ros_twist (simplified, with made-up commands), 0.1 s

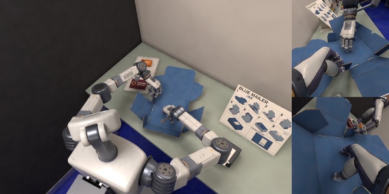R 535 -23 17, 2 1 -100, 57 82 1, 80, tips 15 -1 124, 20 93 125, 4 96 125, -12 94 122, -28 95 107. L 621 118 85, -31 -3 -95, -12 99 1, 7, tips 15 -36 125, 21 -58 126, 4 -57 126, -13 -59 121, -27 -61 109. Base. Camera -146 -382 1352, 47 35 -81, 45 -89 -12

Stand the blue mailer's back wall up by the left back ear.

right_twist: {linear: {x: 0.000, y: 0.000, z: 0.000}, angular: {x: 0.00, y: 0.00, z: 0.00}}
right_gripper: {position: 0.065}
right_thumb: {thumb_x: 0.000, thumb_y: 0.000, thumb_z: 0.000}
right_index: {index_x: 0.000, index_y: 0.000, index_z: 0.000}
right_middle: {middle_x: 0.001, middle_y: -0.010, middle_z: 0.004}
right_ring: {ring_x: 0.000, ring_y: 0.000, ring_z: 0.000}
right_little: {little_x: 0.000, little_y: 0.000, little_z: 0.000}
left_twist: {linear: {x: 0.018, y: -0.003, z: -0.009}, angular: {x: 0.02, y: -0.21, z: 0.00}}
left_gripper: {position: 0.000}
left_thumb: {thumb_x: 0.000, thumb_y: -0.021, thumb_z: 0.000}
left_index: {index_x: 0.000, index_y: 0.020, index_z: 0.000}
left_middle: {middle_x: 0.000, middle_y: 0.023, middle_z: 0.000}
left_ring: {ring_x: 0.000, ring_y: 0.019, ring_z: 0.000}
left_little: {little_x: 0.000, little_y: 0.016, little_z: 0.000}
cmd_vel: {linear: {x: 0.000, y: 0.000}, angular: {z: 0.00}}
